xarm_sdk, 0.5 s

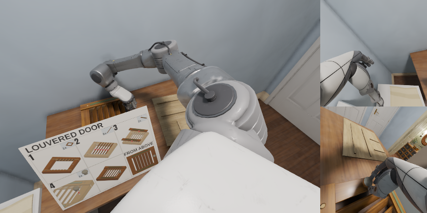R 546 -379 63, -1 0 -100, -98 -21 1, 14, tips 16 35 133, 25 69 135, 6 61 132, -12 47 60. L 583 305 578, 0 0 -100, -100 0 0, 104, tips 9 10 133, 25 -112 135, 6 -113 135, -11 -113 131. Base. Head -54 50. Camera 102 -62 683, 38 -52 -77, -81 -59 0
right.set_servo_cartesian([545.8, -378.5, 62.8, 179.7, 0.2, -77.7])
right.set_gripper_position(114)
right.move_thumb(16.0, 34.6, 133.4)
right.move_index(25.1, 68.5, 135.2)
right.move_middle(6.4, 60.8, 132.0)
right.move_ring(-11.5, 47.0, 60.2)
left.set_servo_cartesian([582.5, 305.1, 578.3, 179.9, 0.0, -90.0])
left.set_gripper_position(850)
left.move_thumb(8.8, 10.0, 133.1)
left.move_index(24.9, -112.4, 134.9)
left.move_middle(6.5, -112.6, 135.3)
left.move_ring(-11.3, -113.3, 131.3)
base.move(0.0, 0.0, 0.0)
head.move(-53.9, 49.8)

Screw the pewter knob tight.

right.set_servo_cartesian([548.2, -390.0, 62.7, 179.8, -0.2, -75.9])
right.set_gripper_position(113)
right.move_thumb(16.0, 33.9, 133.6)
right.move_index(25.2, 69.3, 135.1)
right.move_middle(6.4, 60.8, 131.6)
right.move_ring(-11.1, 46.3, 60.5)
left.set_servo_cartesian([582.6, 305.5, 578.2, 179.9, 0.0, -90.0])
base.move(0.0, 0.1, 0.0)
head.move(-53.8, 49.8)
